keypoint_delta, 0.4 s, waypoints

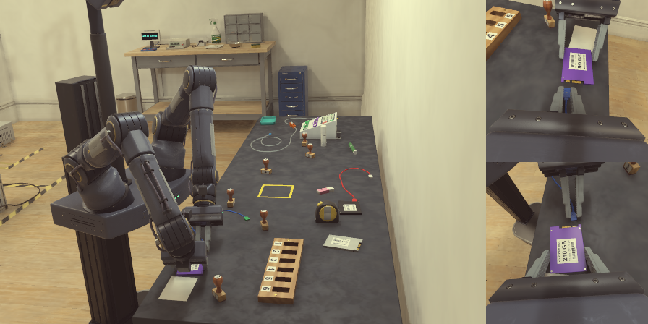R -183 717 1218, 3 77 64, 100 0 -5, 69. L -157 718 1316, -3 69 -72, -100 0 5, 13. Base. Camera 733, -2 33 94, 100 6 0

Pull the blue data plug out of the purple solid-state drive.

R500500500510500499490500500 L501500508512502501487502502 B500500500
